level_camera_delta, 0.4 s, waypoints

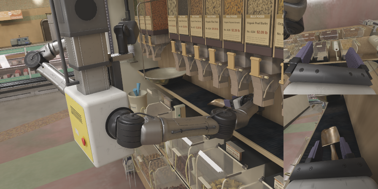R 434 535 1331, -43 22 88, 89 -9 45, 50. L -298 279 1431, -1 100 0, -2 0 100, 94. Base. Camera 995, -3 32 95, 99 10 0

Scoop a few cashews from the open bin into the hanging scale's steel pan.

R514531498481501491500 L500500500
